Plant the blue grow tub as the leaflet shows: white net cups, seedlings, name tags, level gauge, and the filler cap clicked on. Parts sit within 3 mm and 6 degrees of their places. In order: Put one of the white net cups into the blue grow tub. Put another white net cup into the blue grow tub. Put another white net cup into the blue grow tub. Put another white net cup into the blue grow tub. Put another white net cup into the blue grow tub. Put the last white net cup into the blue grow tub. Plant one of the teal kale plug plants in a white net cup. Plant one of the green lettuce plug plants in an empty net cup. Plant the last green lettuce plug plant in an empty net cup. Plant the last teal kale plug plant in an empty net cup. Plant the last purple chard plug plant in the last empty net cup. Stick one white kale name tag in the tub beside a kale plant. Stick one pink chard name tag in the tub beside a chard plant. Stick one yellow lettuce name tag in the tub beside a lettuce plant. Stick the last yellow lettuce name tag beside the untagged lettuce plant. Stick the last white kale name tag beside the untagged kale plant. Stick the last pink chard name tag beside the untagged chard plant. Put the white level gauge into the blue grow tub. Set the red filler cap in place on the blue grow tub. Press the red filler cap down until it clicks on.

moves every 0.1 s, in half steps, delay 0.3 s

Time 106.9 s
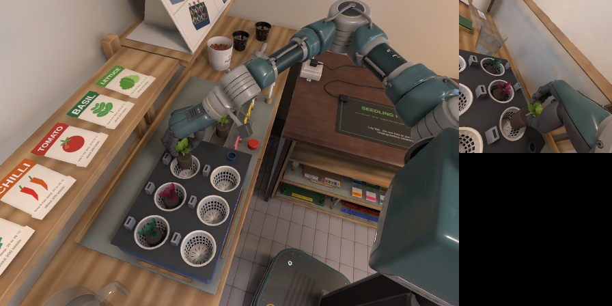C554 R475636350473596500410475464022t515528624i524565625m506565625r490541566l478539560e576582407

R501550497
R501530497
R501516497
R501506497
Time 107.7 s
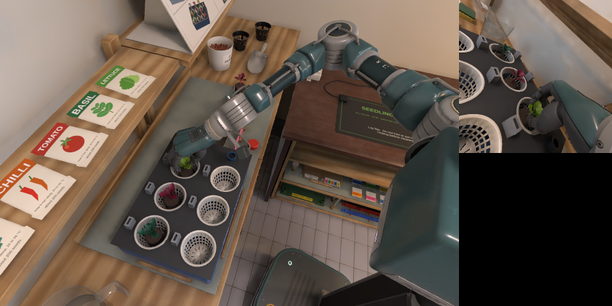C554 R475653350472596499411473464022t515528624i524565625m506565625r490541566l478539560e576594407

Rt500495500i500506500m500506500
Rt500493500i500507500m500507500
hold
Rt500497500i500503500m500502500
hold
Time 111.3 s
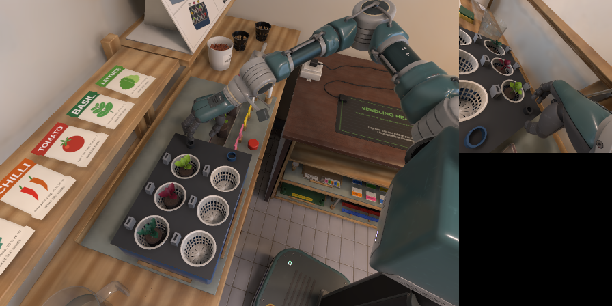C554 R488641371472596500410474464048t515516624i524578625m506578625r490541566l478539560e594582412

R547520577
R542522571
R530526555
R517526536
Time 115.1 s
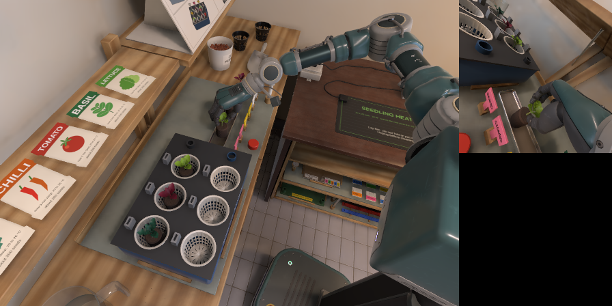C554 R501660401473596500410475464022t515528624i524565626m506565625r490541566l479539560e611591413

R501438473t500504500m500499500r500501498l500501498
R501426449r500500497l500500497
R501424427502500499500i500498500r500500497e499458498
R502428413501500497500m500499500r500501498l500500498
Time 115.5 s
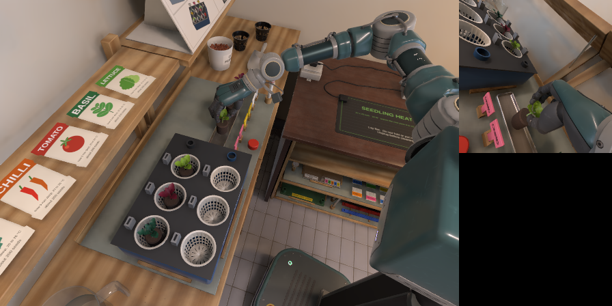C554 R501654400473596500410475464021t515529624i524564625m506564625r490540566l479539559e612589413

R502436404501500497500
R499446399l500501500
R498456395t501500500r500500501
R496466392499500498500l500500502
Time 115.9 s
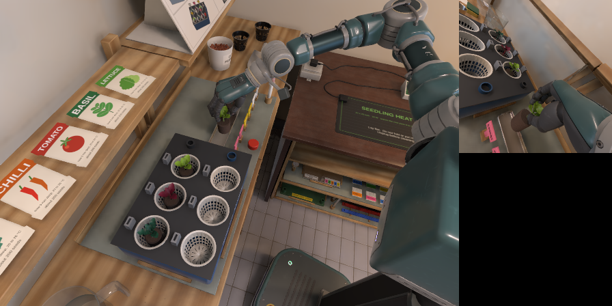C554 R501639385474597501410476463018t515531624i524563625m506564625r490541562l479539556e613581413

R495476390r500499502
R494482386t499500500e433484494
R489488386
R485494386i500501500r500500501
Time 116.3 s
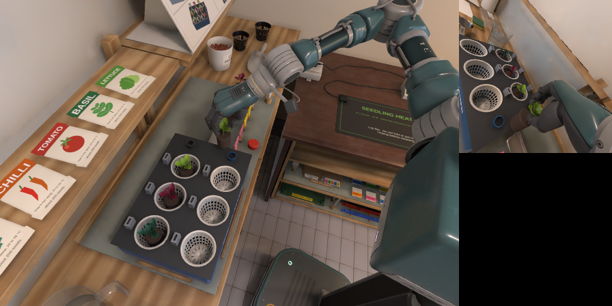C554 R501631363475597501410477463018t516530624i524563625m506564625r490541563l478540557e606577413

R483500387l501500501
R481500388498500501500i499500500e396502467
R479502388i500499500
R479504388499500503500
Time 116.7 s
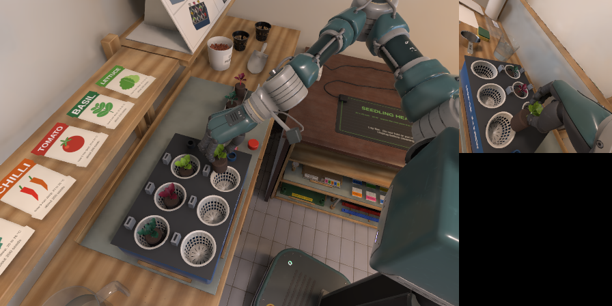C554 R498629340475597501410477463018t515530624i524563625m506564625r490540564l478540558e589575410

R478506391
R480508395499500503500e404514435
R482512405e418512437
R486516418e434514443
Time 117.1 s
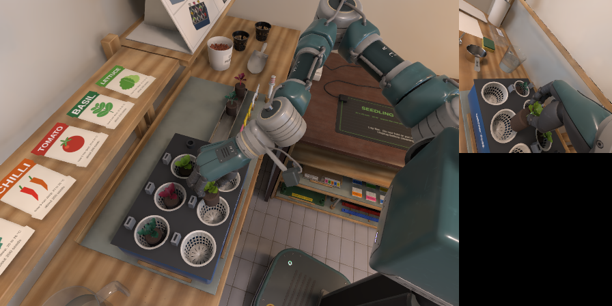C554 R493630316474597500410476463018t515530624i524563626m506564625r490540565l479540559e566576402

R488516437e450514450
R492514453499500503500
R497512475
R499506489
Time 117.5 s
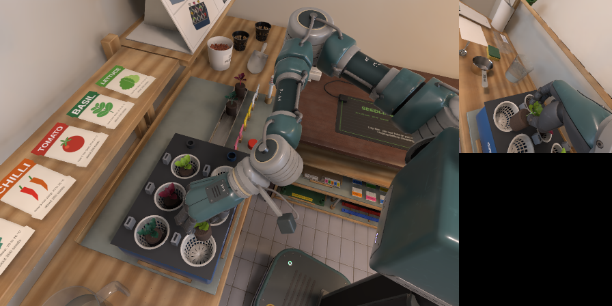C554 R490632298474597499410476464018t515530624i524563625m506564625r490540565l479540559e548579388

hold
hold
hold
hold
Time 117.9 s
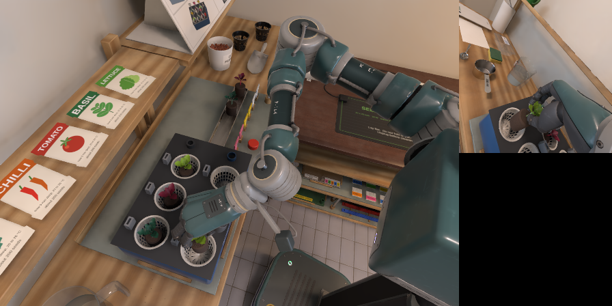C554 R489634293473596499410475464018t515530624i524563625m506564625r490540565l479540559e543581383

R502502499
hold
hold
R501500497502500499500
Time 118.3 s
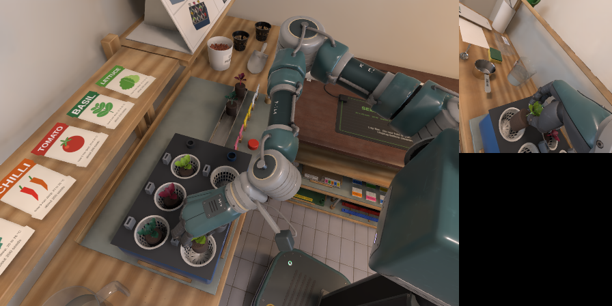C554 R489635293473596499410474464018t515530624i524563625m506564625r490540565l479540559e543581383

hold
hold
R500508496498500505500
R498520492496500511500
R501536493497500508500
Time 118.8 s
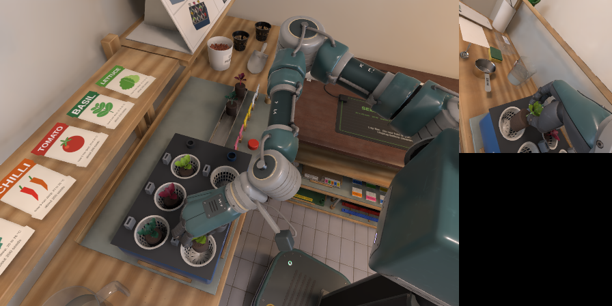C554 R489635294473596499410475464018t515530624i524563625m506564625r490540565l479540559e543581383

R501546493498500505500
R502554495e500538500
R503554497
R501548497
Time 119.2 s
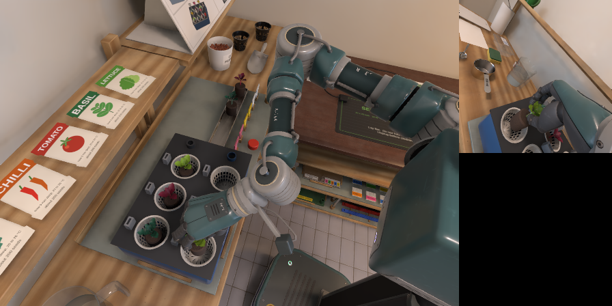C554 R488639293469595498411470464018t515530624i524563625m506564625r490540565l479540559e543587384

R501540497
R501526497
R501514497
R501508497
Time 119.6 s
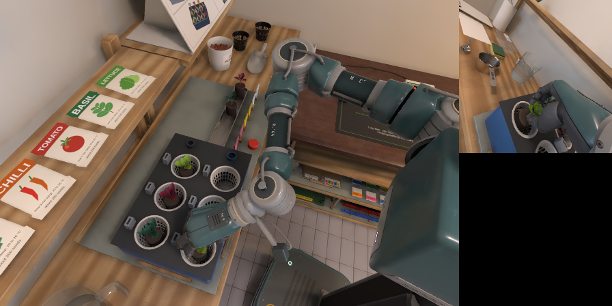C554 R488650293468595497412469465018t515530624i524563625m506564625r490540565l479540559e543595383

R501506497
Rt500499500i500502500m500501500
Rt500498500m500502500r500500501l500499501
hold
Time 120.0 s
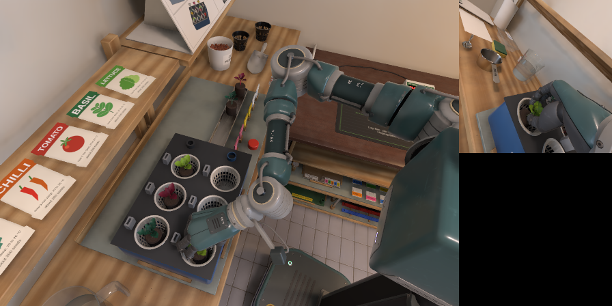C554 R488654293468595497412469465018t515530624i524563625m506563625r490540565l479540559e544598383

Rl500500501
Rt500498500i500503500m500502500
Rt500493500i500507500m500507500
hold
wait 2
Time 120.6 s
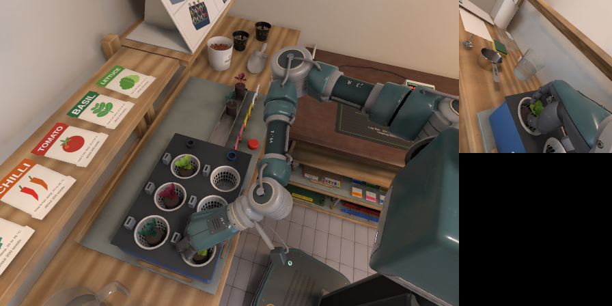C554 R488654293468595497412469465022t515528624i524565625m506566625r490540566l479539560e544599383

Ri500501500
hold
R501496497t501500500
R501492497
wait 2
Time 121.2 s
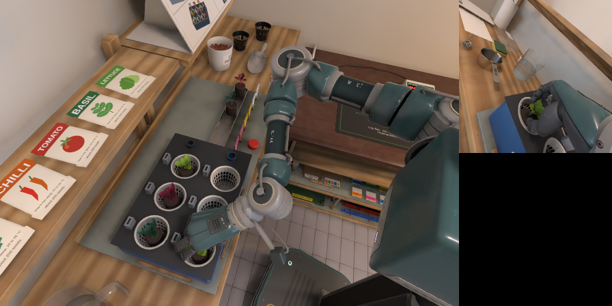C554 R488654293468595497412469465035t514522624i524572625m506572625r490540566l479539560e544599383

hold
R499496498t500494500i500506500m500506500
R499494498
R501492497
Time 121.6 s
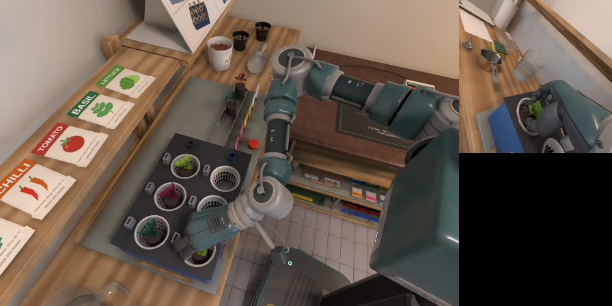C554 R488653293468595497412469465036t515522624i524572625m506572625r490540566l479539560e544598383

R504492498
R504492498t500499500
R504490500
R506486499e501486502
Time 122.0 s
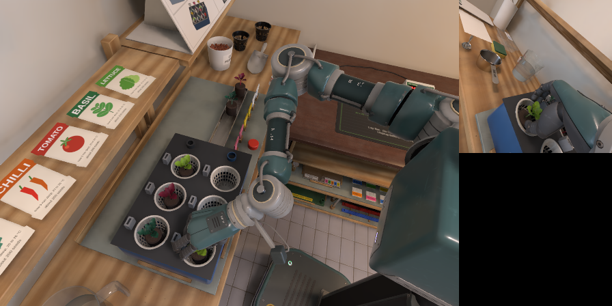C554 R488652293468595497412469465047t515516624i524578626m506578625r490540566l479539560e544598383

R506484499e500478504
R503478497e499480503
R500472500e501480502
R501464513
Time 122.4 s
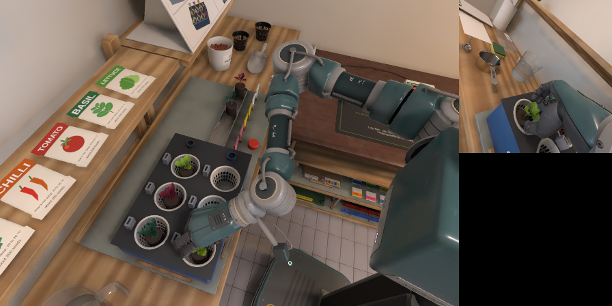C554 R489649293468595497412469465047t515516624i524578626m506578625r490540566l479539560e544596383

R507466530
R513472560
R517484589501500497500
R520492605e594474575
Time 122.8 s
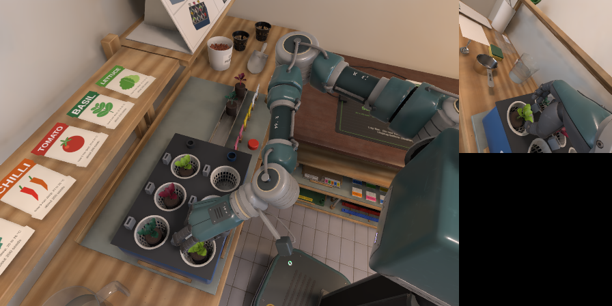C554 R490643295468595497412469464047t515516624i524578626m506578625r490540566l479539560e545591385

R523498606e603474569
R520502605501500497500e606480561
R520504605e608482552
R520502605e608476543
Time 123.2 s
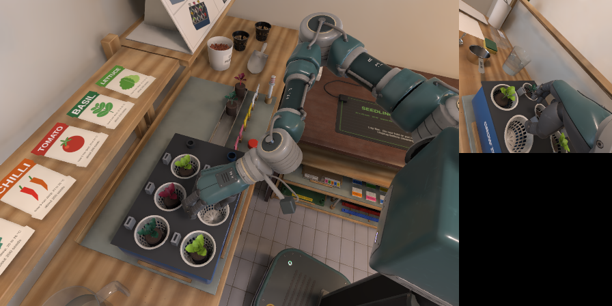C554 R493640314469595498412470464048t515516624i524578626m506578625r490540566l479539560e559586398

R520504605
R521504607501500497500
R521504607
R520502605e579466505
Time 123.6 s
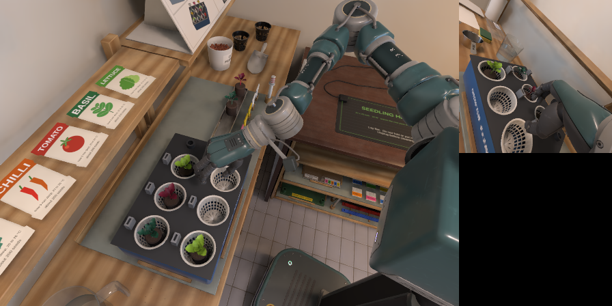C554 R497641337469595498411471464048t515516624i524578626m506578625r490540566l479539560e581582409

R520504605501500497500e574468503
R518504606e566482500
R520504605e564496499
R519504603502500499500e555516499
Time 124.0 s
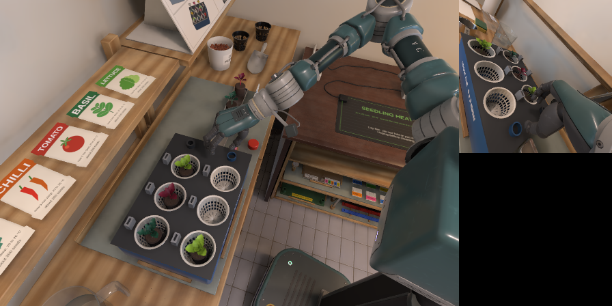C554 R502642361470596499411472464048t515516624i524578626m506578625r490540566l479539560e601576412

R518504602e553532500
R520506601503500497500
R521504603
R519504603
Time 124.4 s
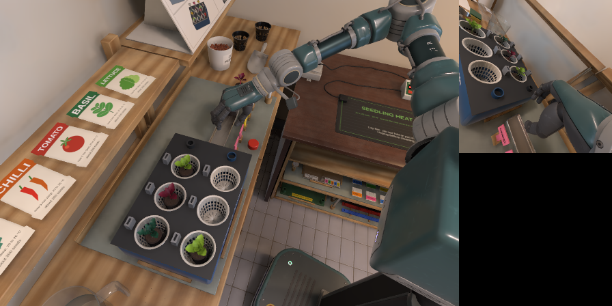C554 R506643384471596499411473464048t515516624i524578626m506578625r490540566l479539560e614575412

R519508603
R517514603502498499500
R514520597
R508522578
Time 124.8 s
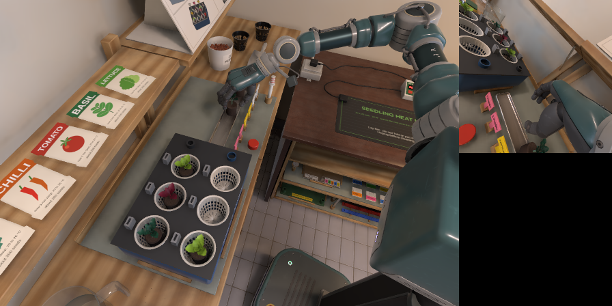C554 R510644407473596500410474464048t515516624i524578625m506578625r490540566l479539560e622582412

R503522554e480508505
R501514526
R501506506
hold
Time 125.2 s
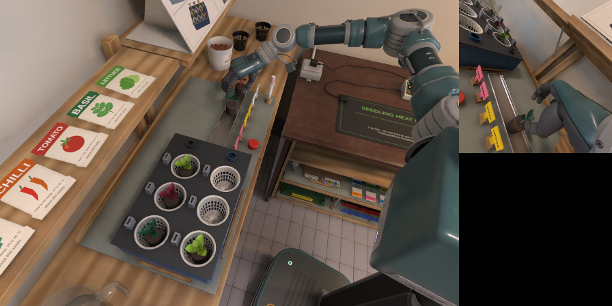C554 R512649426473596500410475464048t515516624i524578625m506578625r490540566l479539560e622587412

hold
hold
R498510496
R497520497
R494530496
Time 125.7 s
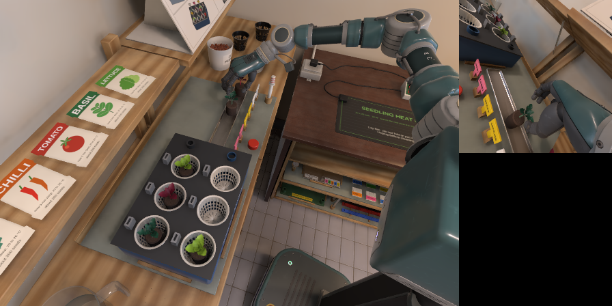C554 R512650428473596500410475463048t515516624i524578626m506578625r490540566l479539560e620587413

R492532497
R492530497
R494526496
R497516497
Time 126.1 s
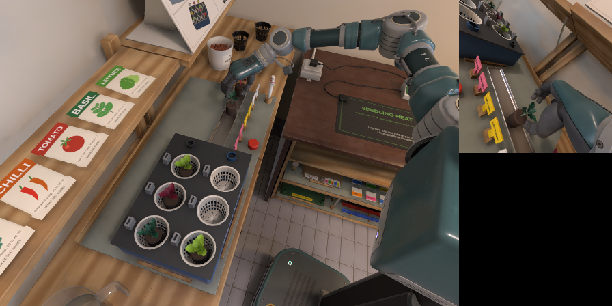C554 R511654428473596500410475464048t515516624i524578626m506578625r490540566l479539560e618589413

R498506496
hold
hold
hold
